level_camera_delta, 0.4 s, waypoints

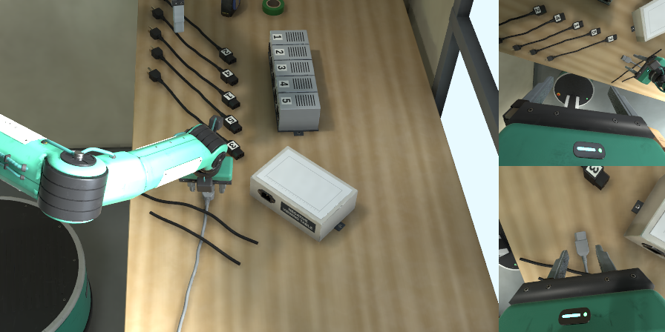R -52 1381 1199, 1 94 33, 100 0 -5, 54. L -128 1086 1443, 0 100 0, 20 0 -98, 110. Camera 1424, 2 74 67, 100 -3 0

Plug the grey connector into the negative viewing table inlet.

R500522508500500500500 L500500500
